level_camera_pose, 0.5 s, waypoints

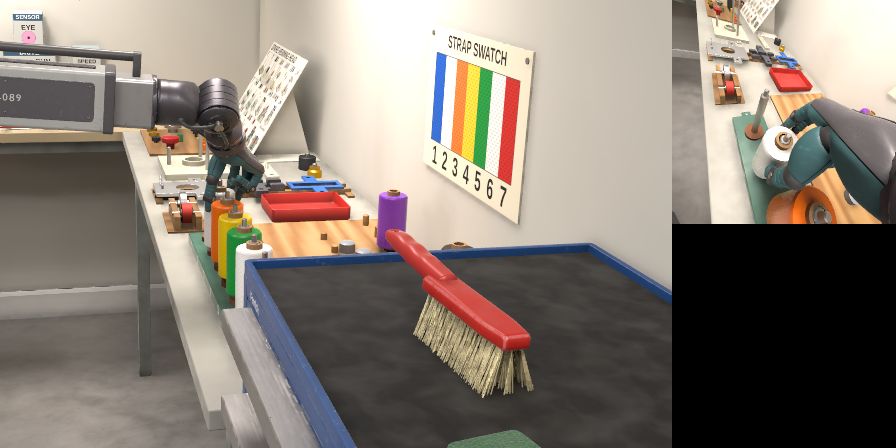R -184 469 1702, -24 96 12, 49 1 87, 50, tips 15 13 122, 24 78 123, 6 77 123, -8 29 64, -17 31 56. Base. Camera 589, 1 28 96, 100 -4 0
R454617675476596512549501587050t500500500i500500500m500500500r500500500l500500500 B500500500

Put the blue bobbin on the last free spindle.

R455605675476596513550501587069t500493499i500510500m500511500r499501508l500500509
